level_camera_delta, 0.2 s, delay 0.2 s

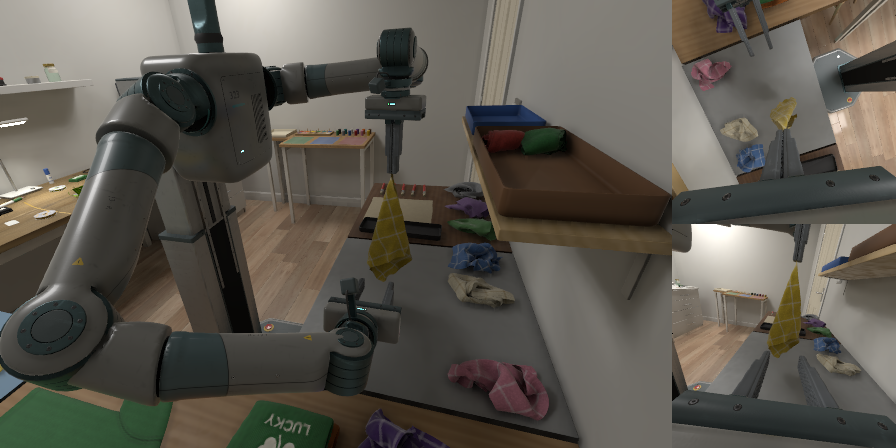R 62 442 549, 27 26 93, 96 0 -28, 52. L 127 247 763, 0 100 0, -89 0 46, 1. Camera 1377, -2 46 89, 100 5 0

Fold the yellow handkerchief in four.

R500501509500500500500 L502500500499535499499
